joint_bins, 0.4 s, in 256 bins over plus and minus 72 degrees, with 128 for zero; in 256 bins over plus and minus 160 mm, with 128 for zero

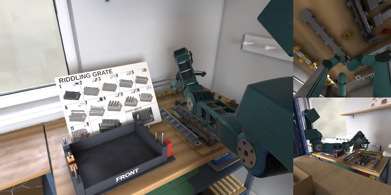R joints -1 73 51 -27 -93 -145, 704 -43 72, 0 0 -100, -72 69 0, 10, tips 0 0 152, 18 10 112, -17 10 113. Torso joints 414. Base. Camera -205 324 562, 87 -15 -46, -18 -98 -1

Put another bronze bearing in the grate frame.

138 124 140 130 139 138 18 128 128 128 128 128 128 128 128 128 128 128 128 128
